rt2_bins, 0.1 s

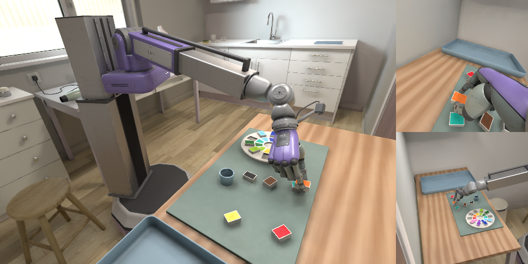R 737 -517 866, 42 -17 -89, -37 -93 0, 3, tips 15 30 122, 16 64 122, 7 32 71, -8 29 65, -17 31 57. Base. Camera 587 -959 1245, -22 85 -48, 97 22 -6

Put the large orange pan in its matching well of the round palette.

0 126 137 128 128 128 116 255 128 128 128 128 128 128 128 128 128 128 128 128 128 128 128 128 128 128
